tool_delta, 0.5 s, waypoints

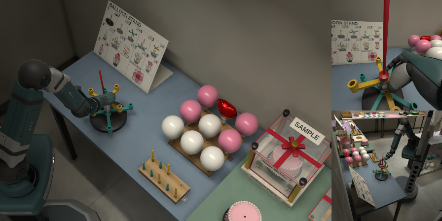R -264 1437 1086, -19 79 58, 95 0 31, 23, tips 15 20 124, 16 73 125, 7 44 68. Base. Camera 1597, 1 82 58, 100 -1 0

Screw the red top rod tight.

R502500499515466475499t500501501i499499500m499500506 B500500500
